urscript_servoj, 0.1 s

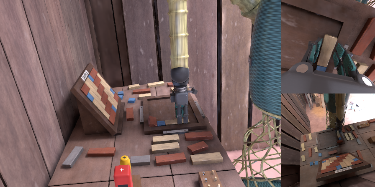R joints 132 -15 22 128 -68 -7 80, 487 2 52, -1 0 -100, -23 97 0, 46. Torso joints 661. Base. Camera 408 970 642, 25 -87 -42, -97 -23 -10
servoj([2.3074, -0.2654, 0.3862, 2.2416, -1.1859, -0.1237, 1.4014])
rq_move(150)
set_torso([0.661])
set_base([0.000, 0.000, 0.0000])

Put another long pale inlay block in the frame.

servoj([2.3061, -0.1889, 0.4653, 2.2229, -1.1632, -0.2409, 1.3675])
rq_move(137)
set_base([0.000, 0.000, 0.0004])
